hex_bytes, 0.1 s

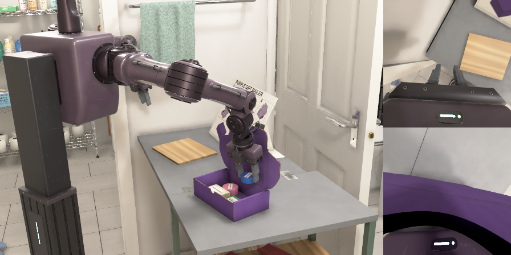R 164 613 1304, 15 97 17, 74 0 -68, 50. L -229 509 1915, 19 95 26, 66 7 -74, 32. Base. Camera 716, -1 32 95, 100 4 0

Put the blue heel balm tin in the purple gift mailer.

7DD7FC8B1800800800A2F800800800800800800B69800800800
